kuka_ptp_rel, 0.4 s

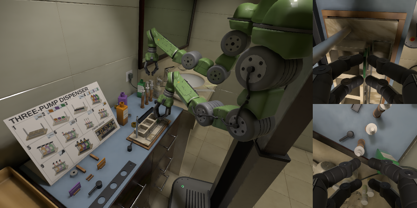R joints 25 12 76 25 119 149 80, 535 -408 239, 0 0 -100, 97 25 0, 10, tips 18 -13 147, 18 12 146, -18 12 146, -18 -13 146. L joints -54 -7 61 48 28 -125 80, 396 -121 78, 21 15 -96, -95 27 -17, 4, tips 18 10 145, 18 -10 145, -18 -9 145, -18 9 145. Torso joints 771. Base. Camera 287 656 650, 15 -84 -52, -97 -22 8

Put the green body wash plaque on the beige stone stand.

R: PTP_REL {A1 -0.04, A2 -0.20, A3 0.25, A4 0.02, A5 -0.09, A6 0.09, A7 -0.04}
L: PTP_REL {A1 1.73, A2 -4.20, A3 6.27, A4 1.88, A5 4.16, A6 -5.53, A7 0.92}
L: GRIP(21.1)
L: SET_thumb({thumb_x 0.0, thumb_y 5.5, thumb_z 1.0})
L: SET_index({index_x 0.0, index_y -7.5, index_z 0.5})
L: SET_middle({middle_x 0.0, middle_y -6.5, middle_z 1.4})
L: SET_ring({ring_x 0.0, ring_y 7.2, ring_z 1.3})
